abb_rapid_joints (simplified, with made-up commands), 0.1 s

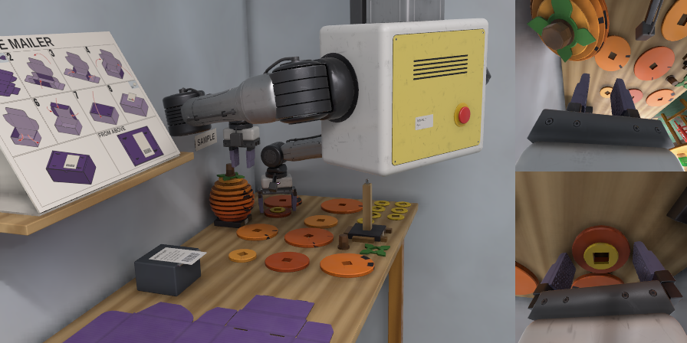R joints 57 10 -62 41 54 -79 -122, 655 -151 23, 0 0 -100, 53 85 0, 94. L joints 79 11 -87 72 80 -87 5, 595 10 208, 0 0 -100, -82 -57 0, 36. Torso joints 391. Base. Camera -807 913 592, 80 -55 -24, -57 -82 -5
T_ROB_R: MoveAbsJ [57.2,9.8,-62.0,40.8,53.5,-78.5,-121.6], v10, fine, tool0;
T_ROB_R: g_MoveTo 93.7;
T_ROB_L: MoveAbsJ [79.3,11.4,-87.2,71.8,79.7,-87.2,5.0], v10, fine, tool0;
T_ROB_L: g_MoveTo 36.2;
Set_torso [391.3];
Set_base [0.0,0.0,0.0];

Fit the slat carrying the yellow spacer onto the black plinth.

T_ROB_R: MoveAbsJ [56.7,9.4,-62.3,39.9,53.0,-77.4,-121.8], v80, fine, tool0;
T_ROB_R: g_MoveTo 82.7;
Set_base [-0.1,0.0,0.0];
